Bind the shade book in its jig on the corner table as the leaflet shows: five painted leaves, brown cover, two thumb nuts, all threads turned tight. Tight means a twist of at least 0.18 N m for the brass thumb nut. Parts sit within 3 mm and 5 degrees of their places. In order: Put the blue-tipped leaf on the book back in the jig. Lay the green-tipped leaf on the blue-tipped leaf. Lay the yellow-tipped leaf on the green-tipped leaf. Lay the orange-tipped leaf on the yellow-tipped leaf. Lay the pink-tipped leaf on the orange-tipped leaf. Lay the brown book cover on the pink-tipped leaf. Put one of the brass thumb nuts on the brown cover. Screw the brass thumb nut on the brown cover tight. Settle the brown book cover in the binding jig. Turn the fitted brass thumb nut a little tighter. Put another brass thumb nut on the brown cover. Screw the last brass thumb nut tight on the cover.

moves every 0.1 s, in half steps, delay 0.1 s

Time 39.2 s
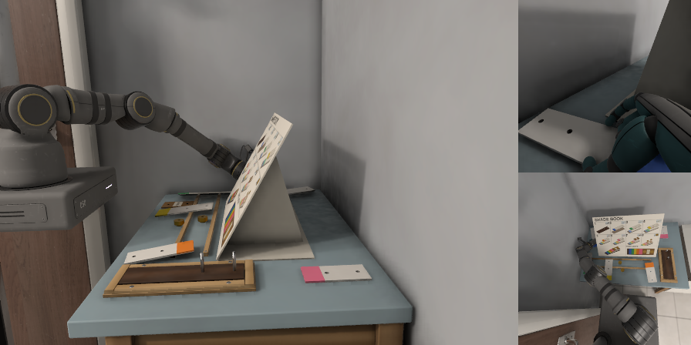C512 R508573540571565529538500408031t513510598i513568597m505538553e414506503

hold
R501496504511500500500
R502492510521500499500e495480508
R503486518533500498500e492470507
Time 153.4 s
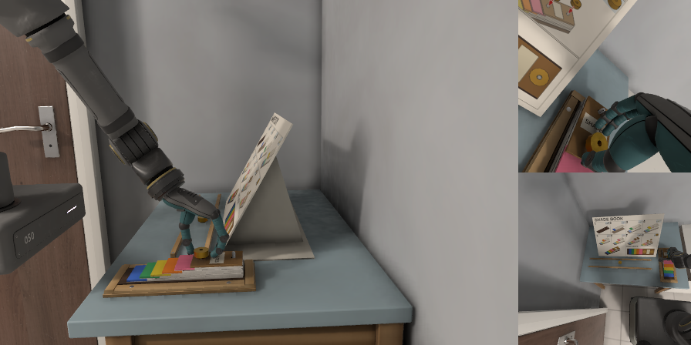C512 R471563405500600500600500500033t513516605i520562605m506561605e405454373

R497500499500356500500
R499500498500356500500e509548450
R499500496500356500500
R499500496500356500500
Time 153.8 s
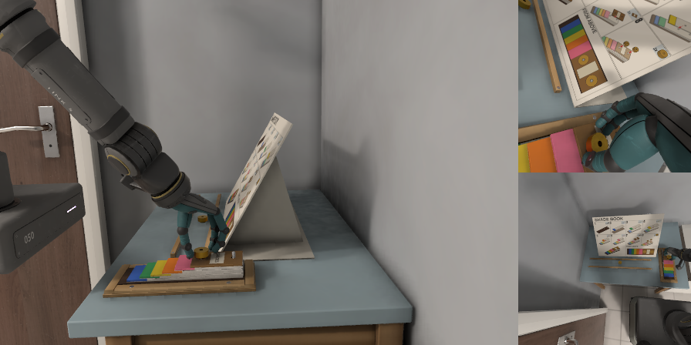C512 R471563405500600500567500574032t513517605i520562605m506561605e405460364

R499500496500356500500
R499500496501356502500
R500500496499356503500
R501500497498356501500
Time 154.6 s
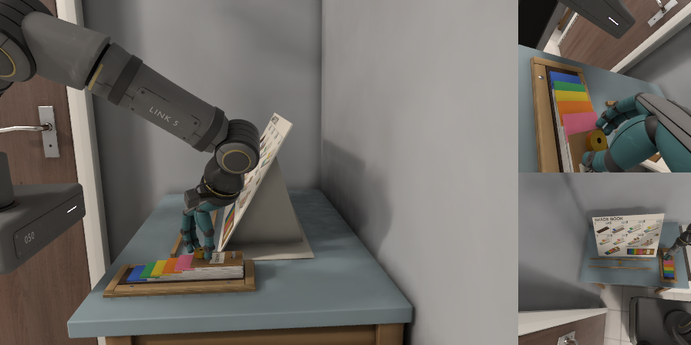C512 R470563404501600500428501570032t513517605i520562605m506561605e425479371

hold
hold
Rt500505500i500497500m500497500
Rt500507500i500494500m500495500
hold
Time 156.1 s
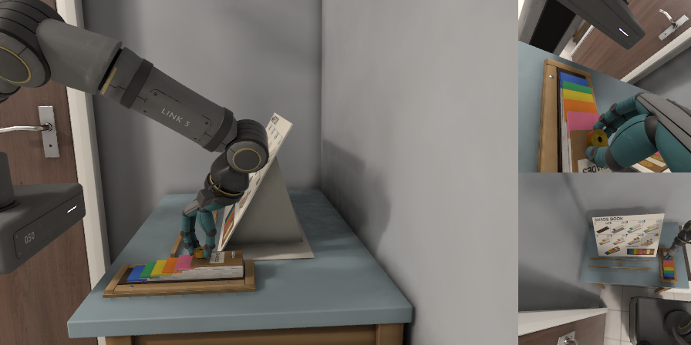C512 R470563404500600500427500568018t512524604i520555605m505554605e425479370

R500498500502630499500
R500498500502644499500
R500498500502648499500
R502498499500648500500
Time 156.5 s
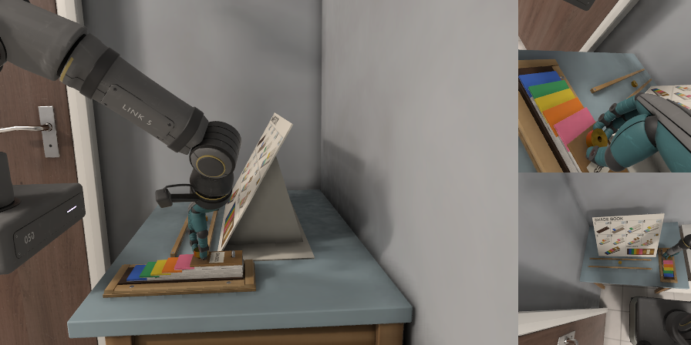C512 R470563404500600500489500599018t512524604i521554606m505553605e413469363

R502500499500648500500
R502500499500648500500
R501500497502648499500
R501500497500648500500
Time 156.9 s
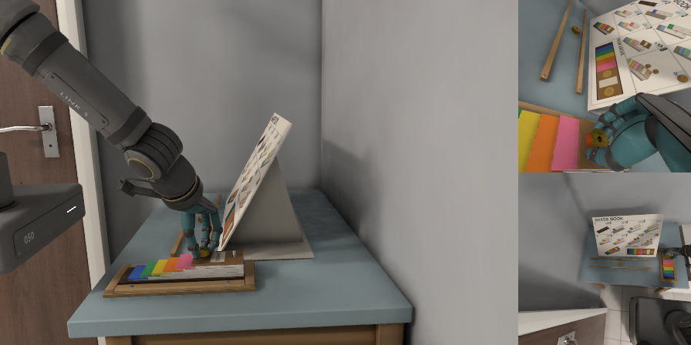C512 R471563405500600500568500574017t511524604i521554606m505553605e404458365

R501500497500646500500e511462562
R501500497500646500500
R501500497499646498500e543492563
R501500497498648501500
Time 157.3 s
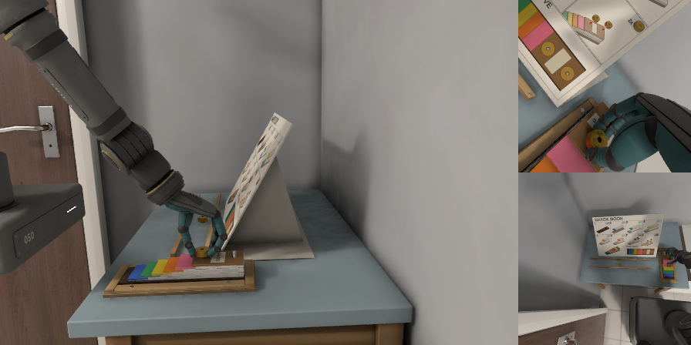C512 R471563404500600501600500498018t511523605i521554605m505553605e407453376

R501500497498648501500e568528549
R499500498499648503500
R499500498498646501500
R498500501499638503500t504516495i498492497
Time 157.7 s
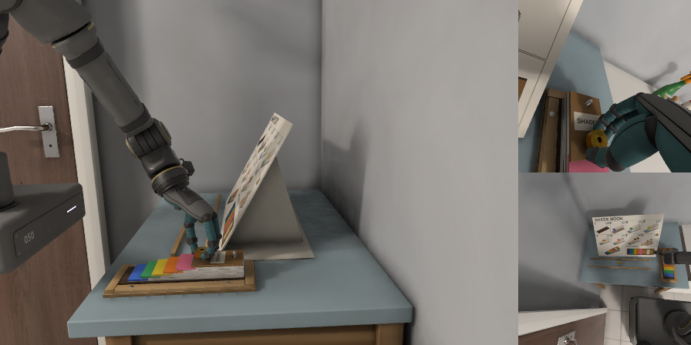C512 R471563404501600501564500423017t511523605i521554605m505553605e418458383

R499500503498600501500
hold
hold
R502498499500504500500
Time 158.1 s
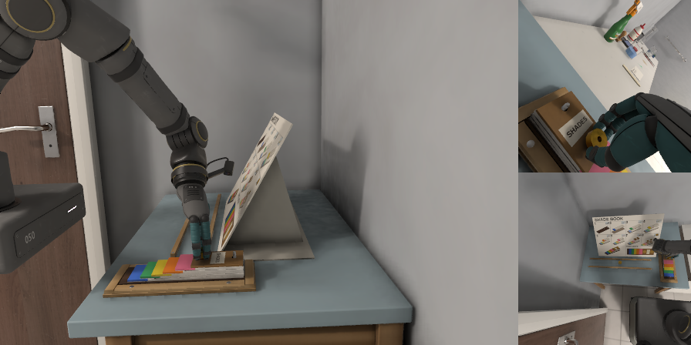C512 R471563404500600500515500401017t512524604i520554605m505553605e424464387

hold
hold
R500500500
R500500500500496500500t502509498i499495499m500497499
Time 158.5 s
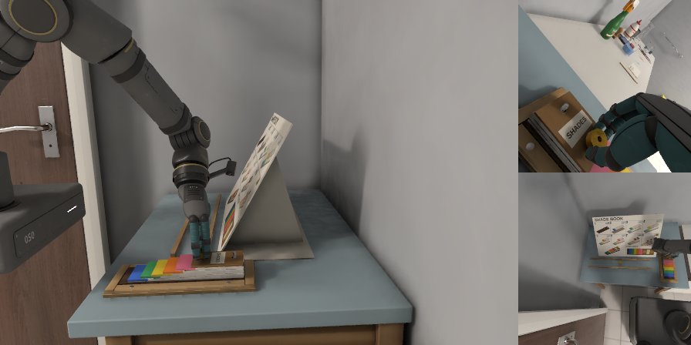C512 R471563404500600500514500401017t512524604i520554605m505553605e424464387

R500500500500492500500t500502500i500499500m500499500e497500493
R502498499500472500500t500499500i500501500m500501500e489492489
R501498497500432500500t500499500i500501500m500502500
R502498499500394500500t500498500i500502500m500502500
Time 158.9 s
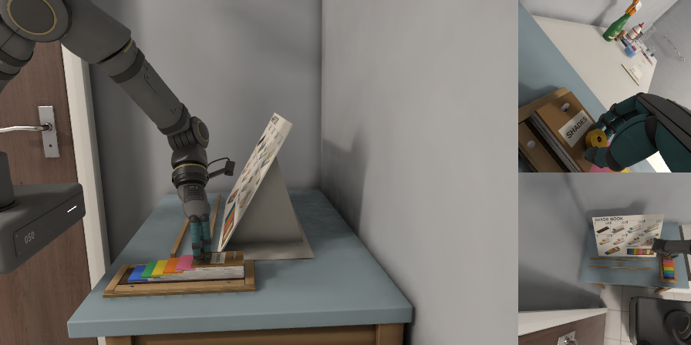C512 R471563404500600500522500403020t512522605i520556606m504554605e422463385

R502498499500368500500t500498500i500503500m500503500
R500500500500362500500t500495500i500505500m500506500e433452464
R499500498500360500500
R497500499500358500500t500496499i500503500m501504500e438476449
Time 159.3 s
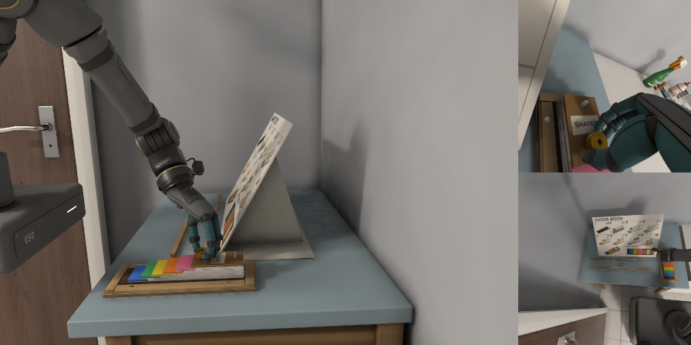C512 R471563404500600500582499442029t513518605i520559606m505559605e412455380

R496500501500358500500t500499500
R496500501500358500500
R497500499501358502500t500501500
R499500496501358502500
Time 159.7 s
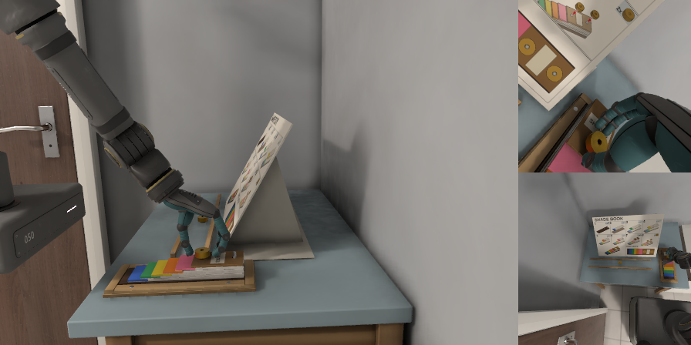C512 R471563405501600500598499520033t512516605i520561606m505561605e404454371

R499500496500358500500e503552441
R499500496500360500500
R501500497502360499500
R501500497501358502500
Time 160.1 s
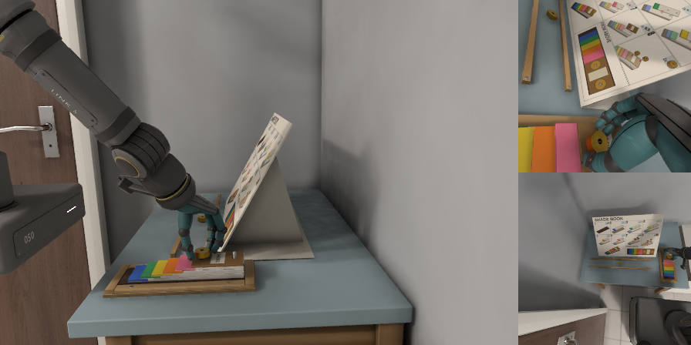C512 R471563405501600499552500585032t513517604i520561606m505561605e407463363

R500500496501358502500
R500500496500358500500
R501500497500360500500
R501500497498376501500
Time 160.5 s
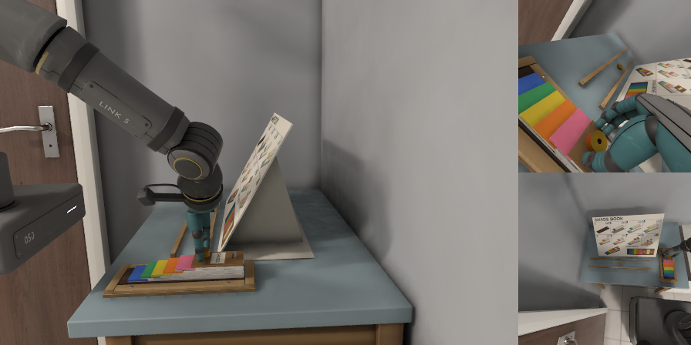C512 R471563404501600500473500596032t513517604i520561606m505561605e418474365

R502500499499418503500
R500500500
hold
hold
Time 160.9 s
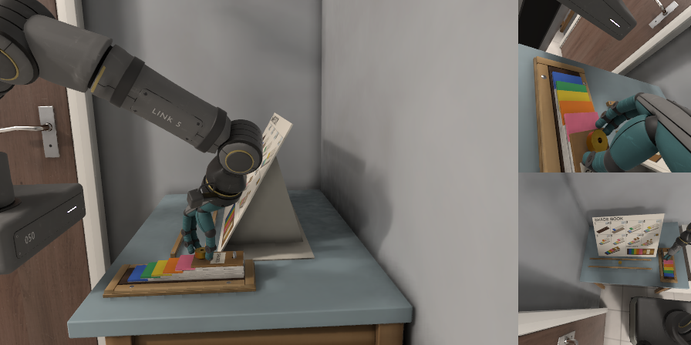C512 R471563404500600500433500574032t513517604i520561606m505561605e424479369

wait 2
Rt500502500i500497500m500498500
Rt500505500i500494500m500495500
Ri500494500m500495500
Rt500505500i500494500m500495500
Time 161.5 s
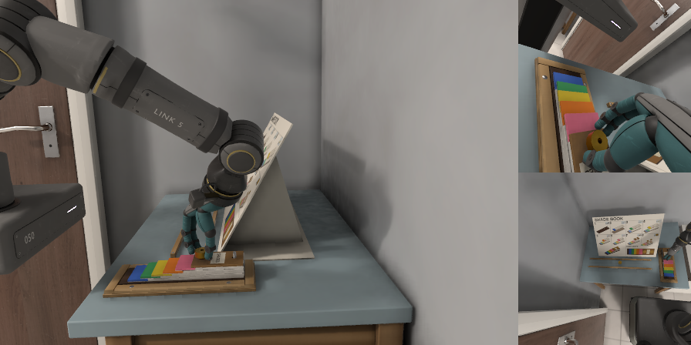C512 R471563404500600500433500574025t513520605i520557606m505558605e424479369

Rt500502500i500494500m500495500
Rt500499500i500494500m500495500
Rt500502499i500498499m500499499
Rt501508498i499496498m500498498
Rt501515497i499495498m500496498
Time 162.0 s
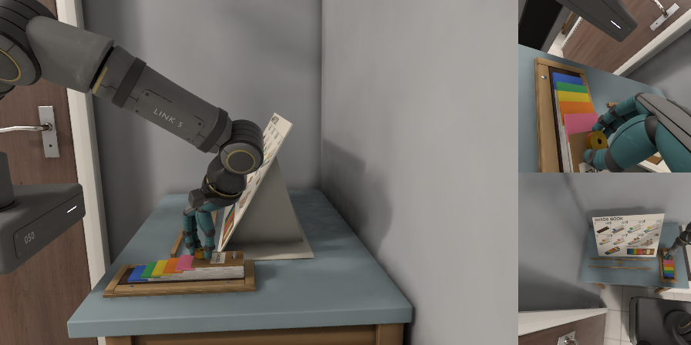C512 R470563404500600500433500574021t513521604i521553606m506555605e424479369

Rt501517496i498492498m499493498
R500498500500502500500t501515496
R500498500500538500500t501515496i498491497m499492497
R501500502499582498500
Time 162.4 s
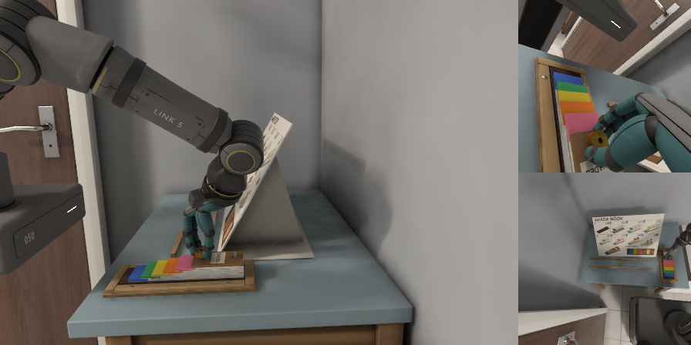C512 R470563404500600500436500577018t513523604i520553606m505554605e423478369

R503500501499622498500
R503498501500640500500
R504498500502644499500
R504498499502646499500
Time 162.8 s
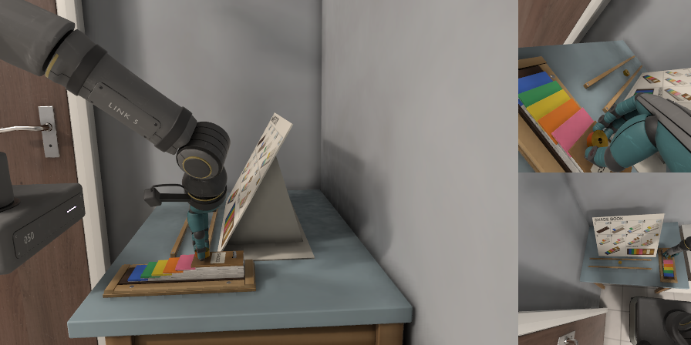C512 R471563404500600499504501600018t513523604i520552605m505554605e412469363

R504500499502644499500
R501500497502644499500
R503500497500644500500
R503500497500644500500
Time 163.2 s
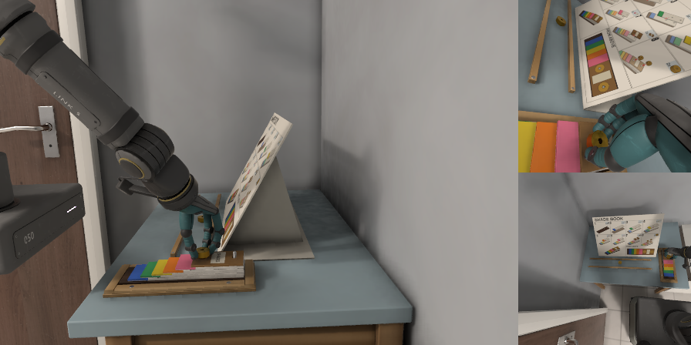C512 R471563404500600500577500563018t513523604i520552605m505553605e404458365

R503500497500644500500e517458573
R503500497499644498500
R502500495497644499500e545492568
R501500497497644499500
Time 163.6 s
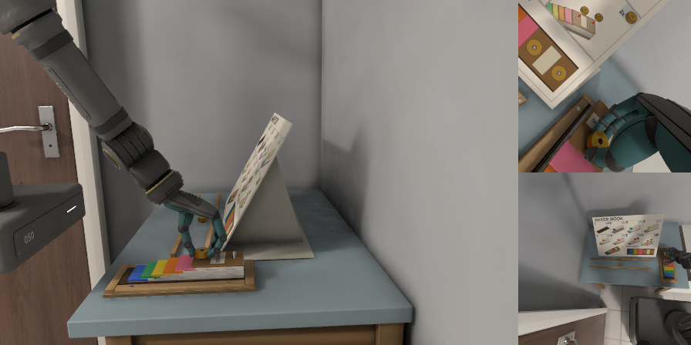C512 R471563404500600501599500485018t512523605i520552605m505553605e408453378

R500500496498644501500
R499500498498644501500e569544540
R497500499499644503500t500515495i499493498
R496502501499640503500
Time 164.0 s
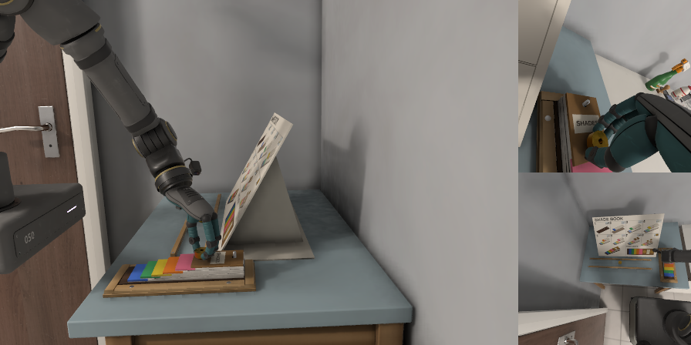C512 R471563404501600500555500416018t512523604i520552605m505553605e418458385

R496500501499606503500
R496500501498560501500
hold
R497500499500504500500
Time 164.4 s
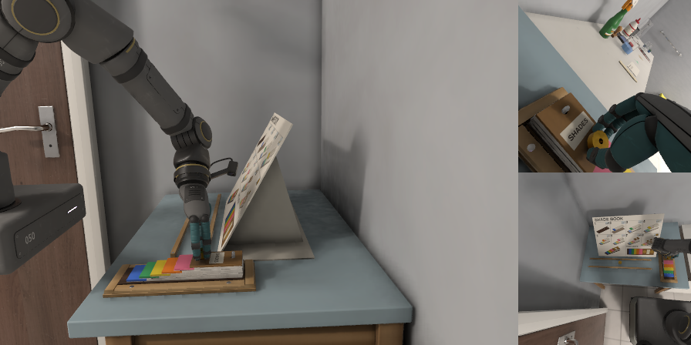C512 R471563404500600500510500401017t511523604i520552605m505554605e424464388

R499500498t503515496
hold
hold
R499500498500492500500t502510497i499495498m500495498
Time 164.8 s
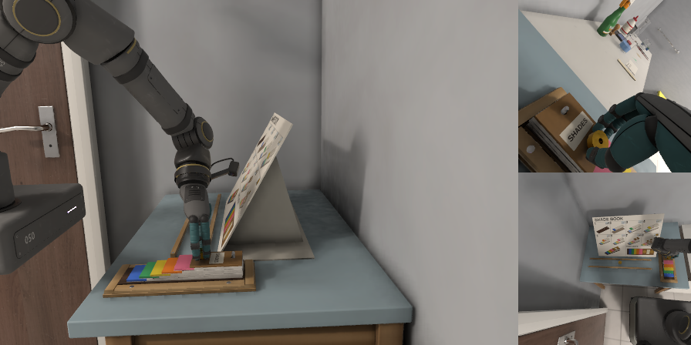C512 R471563404500600500510500401017t512523604i520552605m505554605e424464388

R499500498500480500500t500503500i500498500m500498500
R499498498500442500500t500499500i500501500m500501500
R502498499500402500500t499499500i500501500m500502500e459460477
R502498499500372500500t499499500i500502500m500503500
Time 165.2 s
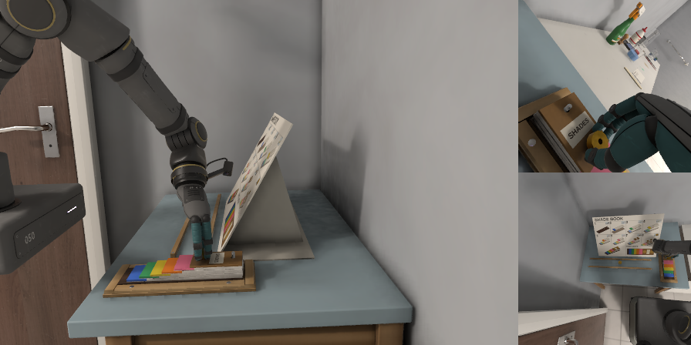C512 R471563404500600500536500407021t512520605i520553606m505555605e421461387

R500500500500360500500t499499500i500503500m500503500
R501500502500356500500t500496500i500508500m500505500e432456462
R499500503500356500500t500496500m500505500
R498500501500356500500t501496499e441486439
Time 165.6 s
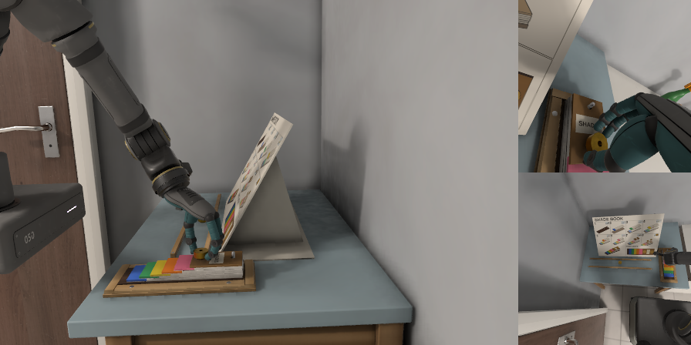C512 R472563404501600499592499462031t512516605i520559605m505560605e411453381

R496500500501354502500m501502500
R496500500501354502500t501500500
R496500500501354502500t500502500
R497500499500356500500
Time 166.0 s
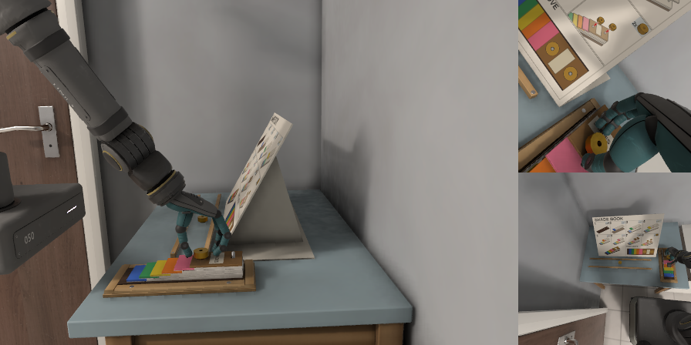C512 R471563405500600500590500543034t513515604i520561605m506562605e404455369

R499500496500356500500e514562441
R499498496500356500500
R499498496500356500500
R499500498501356502500
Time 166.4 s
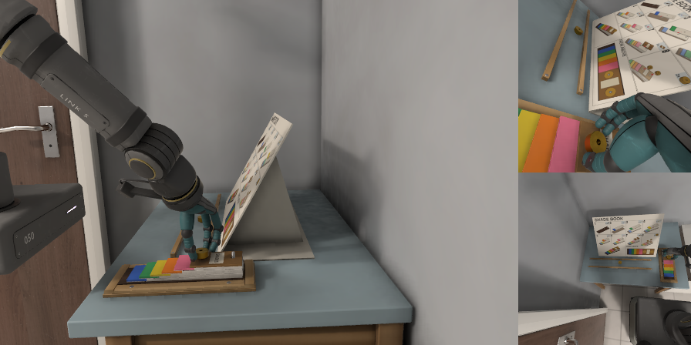C512 R471563405501600499529500596033t513517604i520561605m506562605e408466361

R500500496501356502500
R501500497501356502500
R501500497500364500500
R500500500500402500500
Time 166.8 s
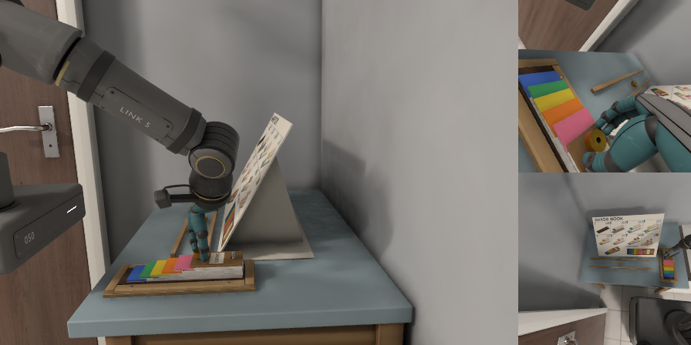C512 R470563404501600500450500586033t513517604i520561605m506562605e420477365

R500500500498446501500
hold
hold
hold
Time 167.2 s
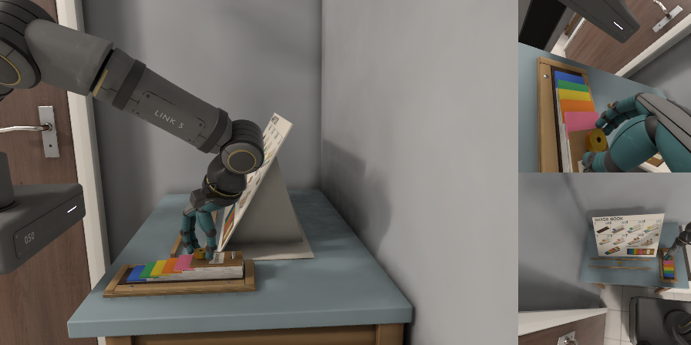C512 R470563404501600500431500572033t513517604i520561605m506562605e424480369

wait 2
Rt500504500i500494500m500495500
hold
Rt500504500i500494500m500495500
Rt500504500i500494500m500495500
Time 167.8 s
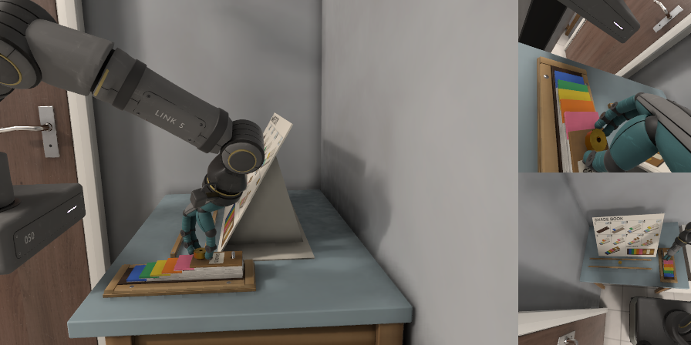C512 R470563404501600500431501572025t513519604i520557606m506558605e424480369

Ri500494500m500495500
Rt500504500i499499500m500495500
Rt500501500i499497499m500499500
Rt501506498i499495498m500497498
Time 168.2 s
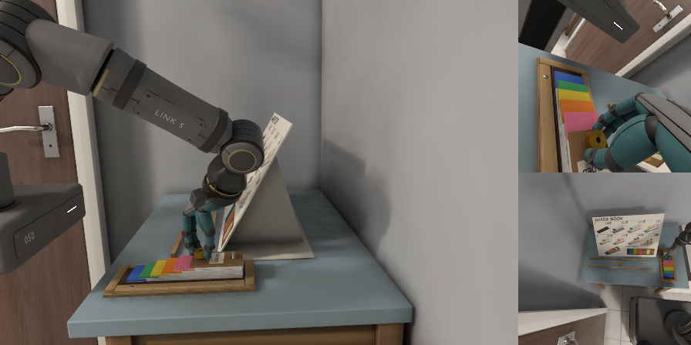C512 R470563404500600500431501572021t513521605i520555606m506554606e424480369

Rt501511497i499491497m499495497
Ri499493498
R500498500500526500500
R500498500500570500500m500496499
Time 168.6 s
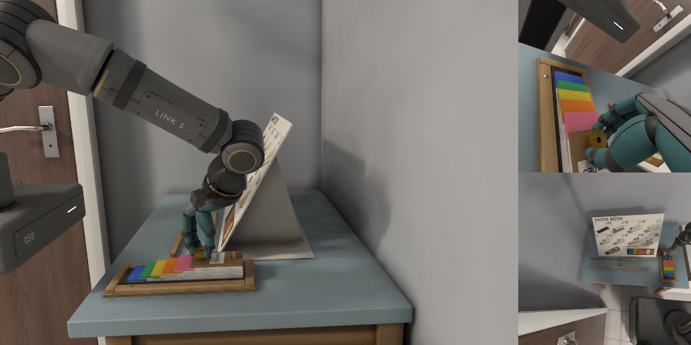C512 R470563404500600500433501574019t513522604i521553605m505553605e424480368

R502498499500612500500
R502498499502634499500t502511498i498493498
R502498499502642499500t502512497i498492498m500495498
R500498500502644499500t503514497m500494498
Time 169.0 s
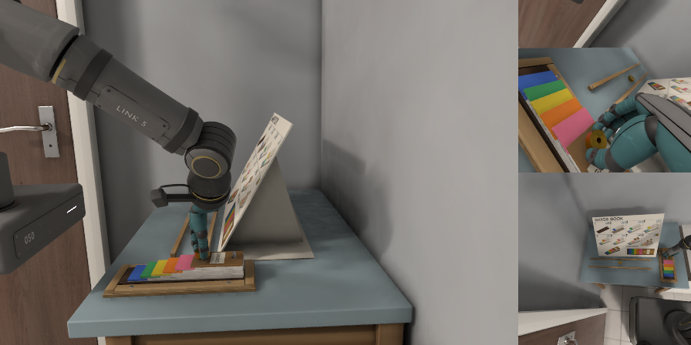C512 R471563405501600499494501600018t512522604i520553605m505553605e413471362

R499498498503644501500t503514496i498491497
R499500498502644499500
R501500497502644499500t503514496
R501500497500646500500
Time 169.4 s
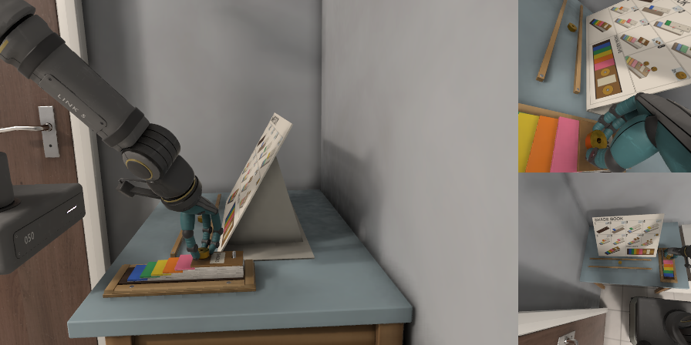C512 R471563405500600500570500571018t511522604i520553605m505553605e404460364

R499500498500646500500e508446578
R499500498500644500500
R501498497500644500500e538476584
R500498496498644501500
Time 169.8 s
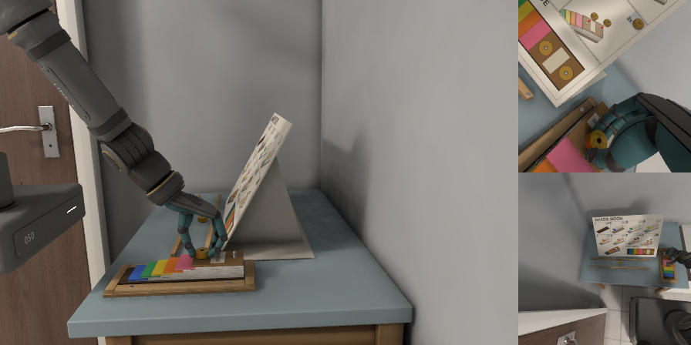C512 R471563404500600501600500496018t511522604i520553605m505553605e407452377

R499498496498644501500e557514560
R497500497498644501500
R497500499498644501500
R498500501499644503500
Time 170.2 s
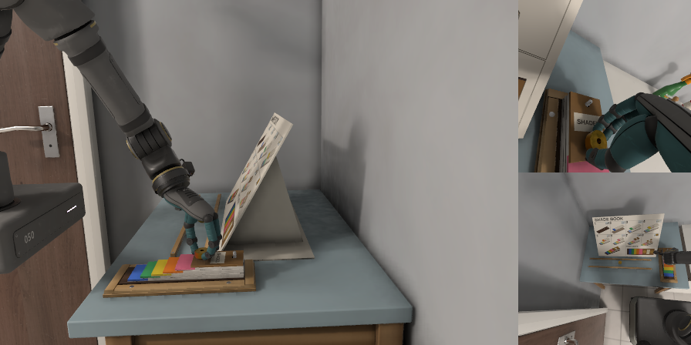C512 R471563403501600501564500424018t511522604i520552605m505552605e416456386

R497500503499620503500e555554522
R497500503499576503500
hold
Rt504513497i499493498m500496498
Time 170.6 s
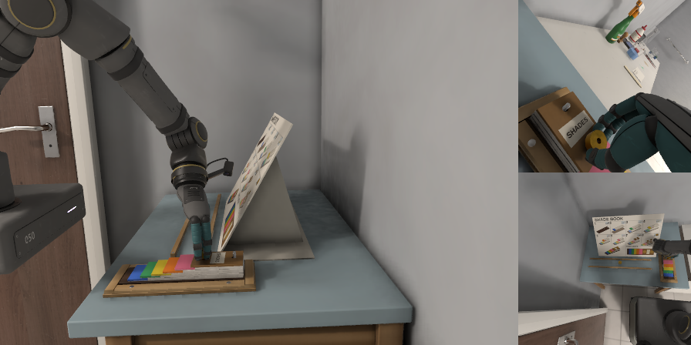C512 R471563404500600500516500401018t511522604i520552605m505552605e423463388

Rt504511498i499494499m500497499
hold
R500500500500496500500t501505499i499497499m500498499
R502500499500492500500t499500500i500499500m500499500
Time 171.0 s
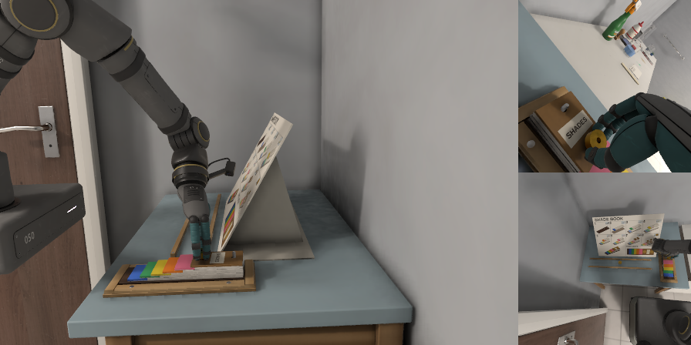C512 R471563404500600500516500401019t512522604i520553606m505553605e423463388

R502500499500464500500t499499500i500500499m500501500
R502500499500422500500t500498500i500501500m500501500
R502500499500384500500t500498500i500502500m500502500
R500498500500364500500t500497500i500503500m500503500
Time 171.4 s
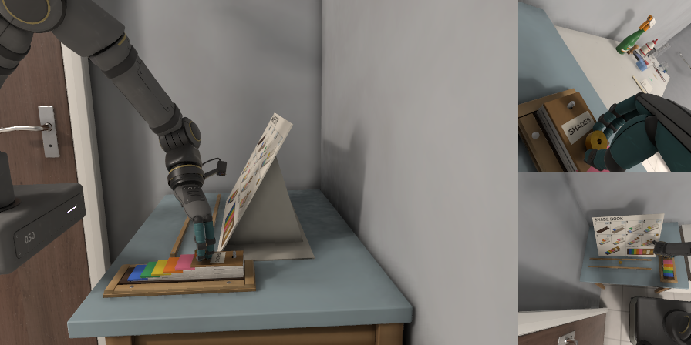C512 R471563404500600500549500413023t512519605i521554606m505555605e419458387

R500498500500358500500t500495500i500507500m500507500e433454464
R498498501500356500500
R498500501502354499500t500499500
R496500501501354502500e451502422
